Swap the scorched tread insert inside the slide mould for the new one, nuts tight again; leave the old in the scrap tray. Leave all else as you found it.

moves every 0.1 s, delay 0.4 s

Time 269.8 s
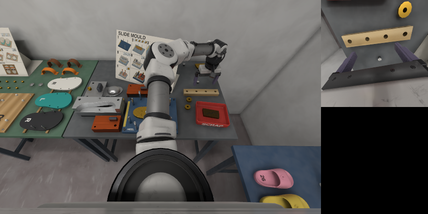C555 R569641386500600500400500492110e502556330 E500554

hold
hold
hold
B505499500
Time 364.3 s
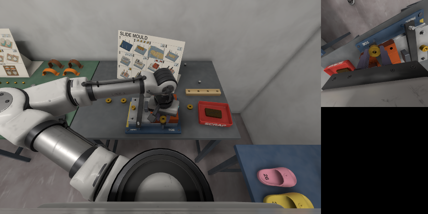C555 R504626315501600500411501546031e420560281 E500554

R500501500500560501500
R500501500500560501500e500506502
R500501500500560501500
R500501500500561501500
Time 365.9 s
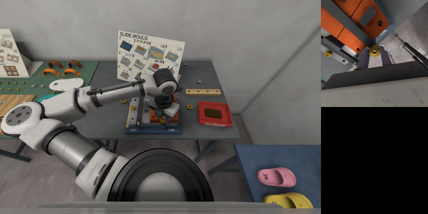C555 R504627315501600500572499430031e419573283 E500554

R500500500500500500500
R500500500500496500500
R500500500500477500500
R500500500500455500500e500494500
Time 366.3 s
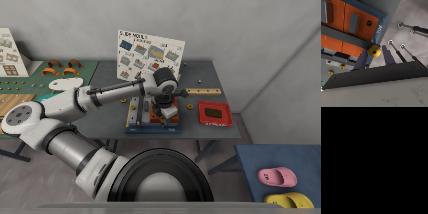C555 R504626315500600500555500417043e419573283 E500554

R500500500500444500500
R500500500500441500500e501491500
R500500500501441500500
R500500500501441500500
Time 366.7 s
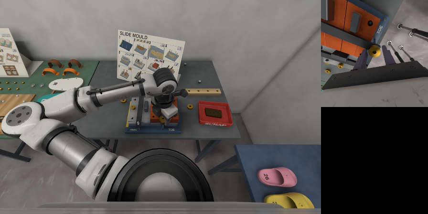C555 R504626315500600500572500430043e420572283 E500554

R500500500500441500500e499492499
R500500500500441500500
R500500500500441500500
R500500499501441500500e500493499
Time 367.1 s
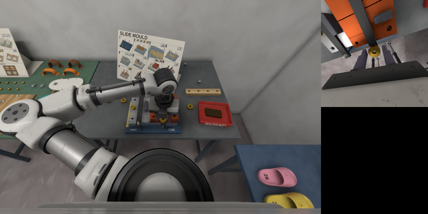C555 R504626315500600500600500507043e420569283 E500554

R500500500501441500500
R500500500500442500500e500490499
R500500500500442499500
R500500500500441499500e499491497
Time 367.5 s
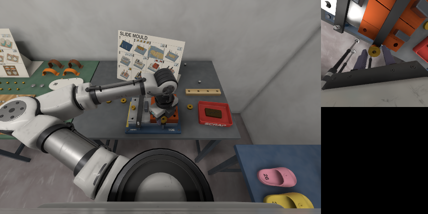C555 R504627315500600500561500579043e420567283 E500554

R500500500500441500500
R500500500500441500500
R500500500500441500500e501490499
R500500500500441500500
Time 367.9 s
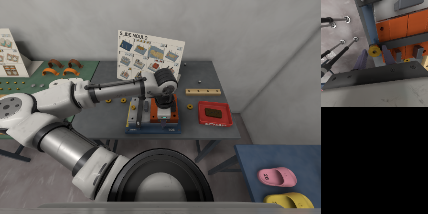C555 R504627315500600500481500598043e420563282 E500554

R500500500501441500500e502487499
R500500500501441500500
R500500500500441499500e501488497
R500500500500441499500
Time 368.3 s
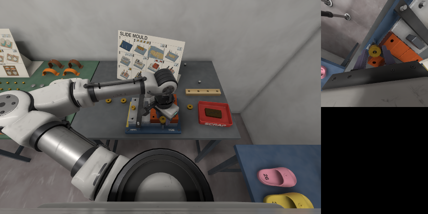C555 R504627315500600500414500551043e420559282 E500554

R500500500500441500500
R500500500500442500500e502489499
R500500500500442500500
R500499500501445500460e501487497
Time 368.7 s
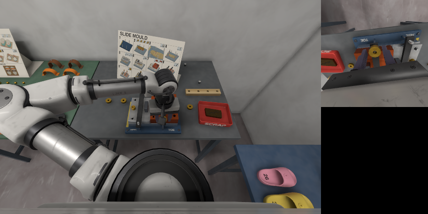C555 R504627315500600500405500469043e421554281 E500554

R500499500501464500460
R500500500500486499460
hold
R499500500500500500469
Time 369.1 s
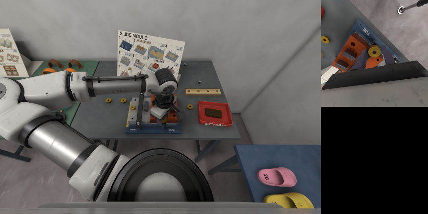C555 R504627315500600499459499409043e422550281 E500554

hold
hold
hold
R499501500500524500500
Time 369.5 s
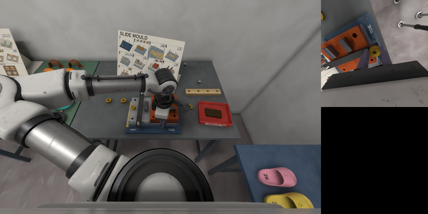C555 R504627315500600500480500402031e422549281 E500554

R499501500500547500500e499509501
R499501500500558501500
R500501500500559501500
R500501500500560501500e497513502
R500501500500560501500
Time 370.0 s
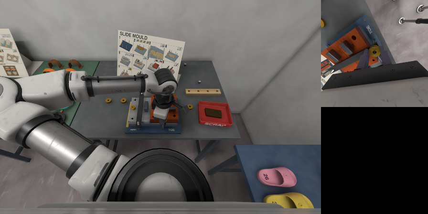C555 R504627315500600500451500413031e422551281 E500554

R500501500500560501500e499509502
R500501500500559501500
R500501500500559501500
R500501500500559501500e501507503
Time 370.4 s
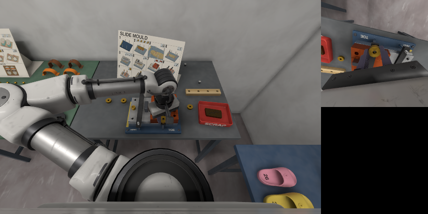C555 R504627315501600500402501479031e421556281 E500554

R500501500500560501500
R500501500500560501500
R500501500500559501500e499508502
R501501500500559501500
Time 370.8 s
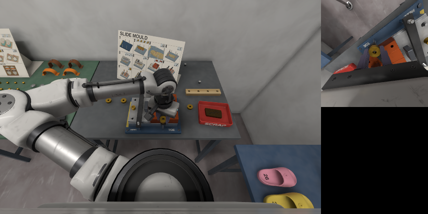C555 R504627315501600500419501559031e420560281 E500554

R501501500500559501500
R501501500500559501500e500507503
R501501499500559500500
R501501499500559500500e500507501
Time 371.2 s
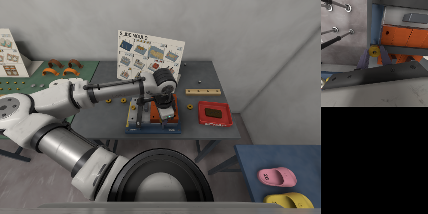C555 R504627315500600499491501600031e420564282 E500554

R501501499500559500500
R501501499500560500500e499506500
R500501499500560500500
R500501499500559500500
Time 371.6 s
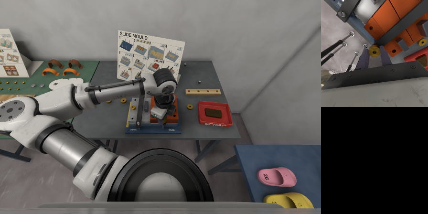C555 R504627315500600500569500573031e420567282 E500554

R500501499500559501500e501506502
R500501499500559501500
R500501499500559501500e500505501
R500501499500555501512
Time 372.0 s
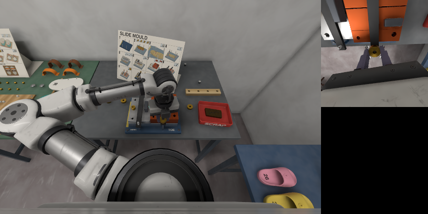C555 R504627315500600500600500496031e419570283 E500554

R500501499500536501500
hold
hold
hold
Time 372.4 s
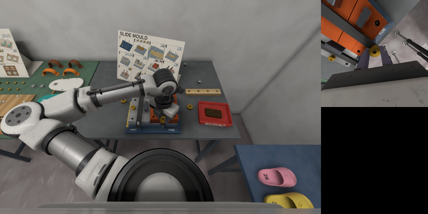C555 R504627315501600500565500424031e419573283 E500554

R500500500500500500500
R500500500500496500500
R500500500500476500500e500496500
R500500500500455500500
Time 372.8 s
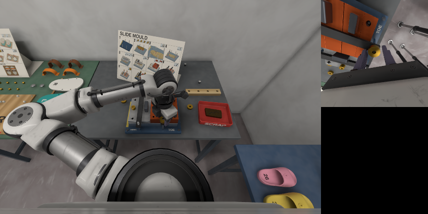C555 R504627315500600500555500417043e420573283 E500554

R500500500500444500500e499491499
R500500500501442500500
R500499500501441500500
R500500500500441499500e501494499
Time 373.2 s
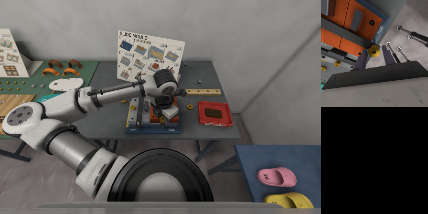C555 R504628315500600500579500438043e420573283 E500554

R500500501500441499500
R500500500500441500500
R500500500500441500500e501492500
R500500500500441500500
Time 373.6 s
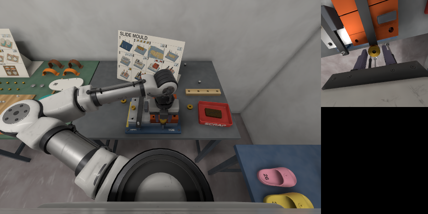C555 R504627315500600500598500517043e419570283 E500554

R499500500501441500500e500491498
R500500500501441500500
R500500500500441500500e501491500
R500500500500441499500
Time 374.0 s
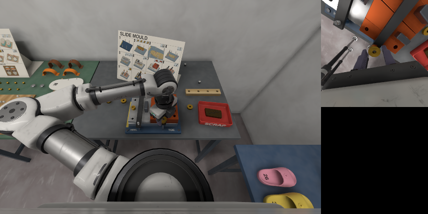C555 R504627315500600500552500585043e420567283 E500554

R500500500500442500500e500489499
R500500500500442500500
R500500500500441500500
R500500500500441499500e501491498
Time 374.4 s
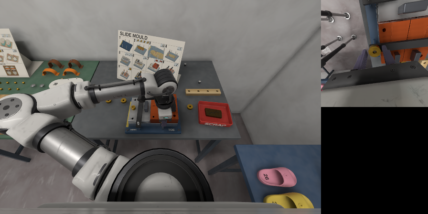C555 R504627315500600500470500596043e420563282 E500554

R500500500500441499500
R500499500500441500500
R500500500500441500500e502488499
R500500500501441500500
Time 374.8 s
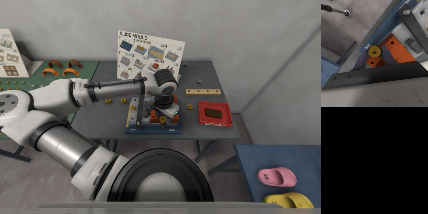C555 R504627315500600500409500542043e420560282 E500554

R500500500500441500500
R500500500500441500500e502489499
R500500500500441500500
R500500499501446500460e503487498
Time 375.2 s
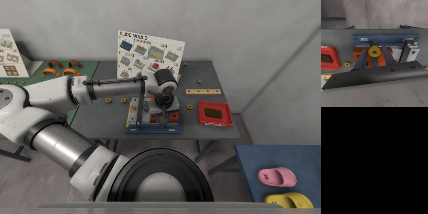C555 R504627315500600500409500459043e421555282 E500554

R500500500501465499460
R500500500500486499460
hold
hold
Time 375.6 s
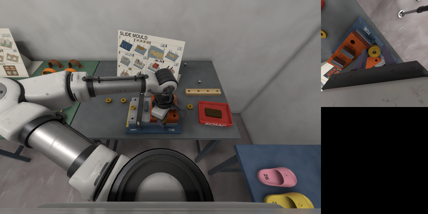C555 R504627315500600500468500405043e422550281 E500554

R500500499500500501469
hold
hold
R500500500500524500500
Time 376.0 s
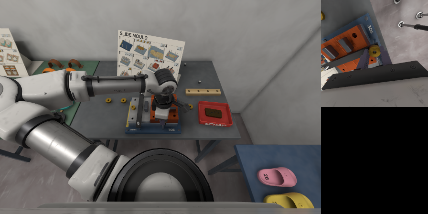C555 R504627315500600500480500402031e422550281 E500554

R500500500500548500500e498510501
R500500500500558500500
R500500500499558501500
R500500500500559501500e497510501
